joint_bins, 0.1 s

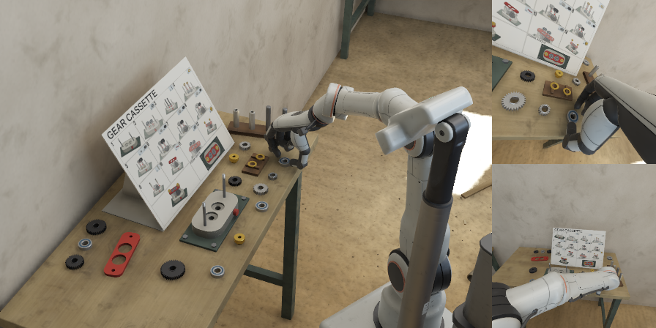R joints 14 4 115 26 37 -57, 620 -44 11, 1 8 -100, 99 16 3, 21, tips 23 37 155, 24 96 157, 9 62 105, -14 57 94, -30 55 85. Torso joints 325. Base. Camera -624 947 1246, 65 -44 -62, -57 -82 -1

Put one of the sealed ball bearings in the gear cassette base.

127 129 128 130 126 127 30 129 131 128 129 123 128 128 128 128 128 128 128 128 128 128 128 128 128 128
